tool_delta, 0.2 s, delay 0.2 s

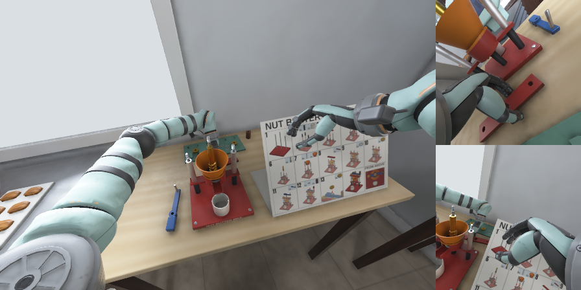R 164 214 270, -49 86 13, -4 -18 98, 26, tips 13 20 105, 20 59 105, 6 59 105. L -52 470 443, 0 100 0, -35 0 94, 41, tips 12 -11 105, 20 -65 106, 5 -64 105. Base. Head 28 29. Camera 1323, -6 63 78, 100 9 0

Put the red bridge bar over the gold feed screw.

R500500500500500500499t500500500m500499500 L500500501500500500477t500494500i500509500m500508500 B500500500 E500500
